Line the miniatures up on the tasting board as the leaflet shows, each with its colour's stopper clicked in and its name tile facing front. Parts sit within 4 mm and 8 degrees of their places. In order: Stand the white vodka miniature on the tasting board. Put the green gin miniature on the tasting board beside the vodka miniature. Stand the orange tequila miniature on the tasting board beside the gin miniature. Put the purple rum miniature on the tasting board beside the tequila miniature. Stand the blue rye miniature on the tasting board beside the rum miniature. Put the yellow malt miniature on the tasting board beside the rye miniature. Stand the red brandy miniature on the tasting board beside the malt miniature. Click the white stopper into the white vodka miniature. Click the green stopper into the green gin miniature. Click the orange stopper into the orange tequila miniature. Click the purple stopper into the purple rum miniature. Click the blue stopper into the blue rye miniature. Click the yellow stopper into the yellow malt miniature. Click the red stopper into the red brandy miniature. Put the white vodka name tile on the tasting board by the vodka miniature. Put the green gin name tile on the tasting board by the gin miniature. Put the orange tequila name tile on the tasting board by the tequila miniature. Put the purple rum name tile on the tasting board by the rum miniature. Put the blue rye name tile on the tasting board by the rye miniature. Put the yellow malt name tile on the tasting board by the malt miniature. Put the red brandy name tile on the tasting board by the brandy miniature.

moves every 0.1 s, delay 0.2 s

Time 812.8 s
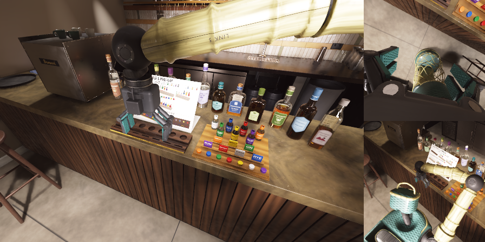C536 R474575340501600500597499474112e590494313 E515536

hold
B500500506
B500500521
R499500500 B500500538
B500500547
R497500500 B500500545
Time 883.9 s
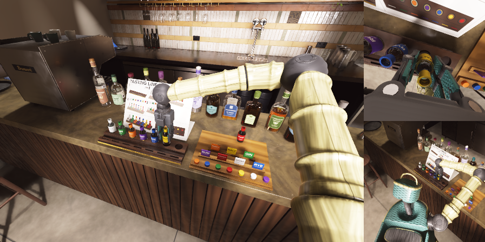C536 R480630399501600499595499468035e591539367 E484536

R500502500501500500500
R500503500
R500504499
R499504499
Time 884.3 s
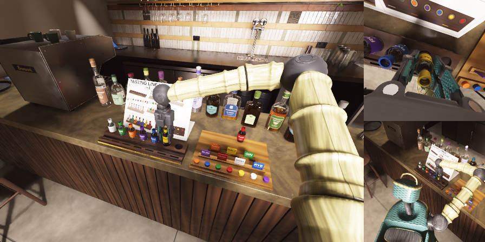C536 R480631399501600500595499468035e591539367 E484536

R499504500
R500505500
R500505499
R500504499
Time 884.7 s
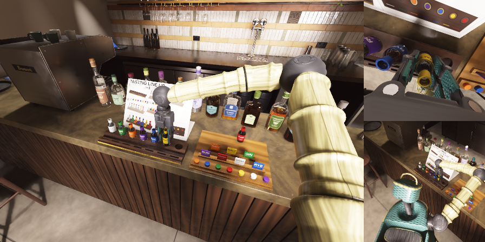C536 R480634399501600500595499468035e590540367 E484536

R500504500
R499504500
R499503500
R500502500
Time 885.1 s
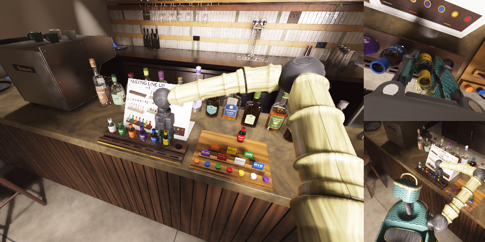C536 R480635399501600500595499468035e590541367 E484536

hold
hold
hold
R499500499500500500517
hold
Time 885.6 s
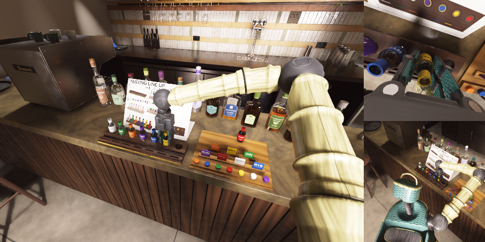C536 R480636399501600500595499468035e590542368 E484536

hold
R500499500
hold
hold
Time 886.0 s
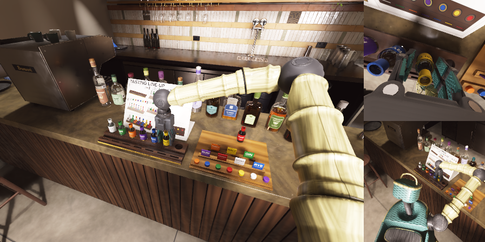C536 R480636399501600500595499468052e590542368 E484536

hold
R500491500
R500480500
R500465499
R503455498500500500504
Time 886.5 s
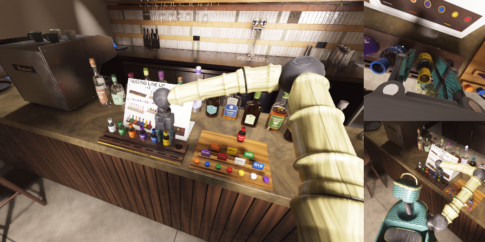C536 R480630399501600500595499468052e591540367 E484536

R515455496
R529463494
R543479493
R551493493499500500500
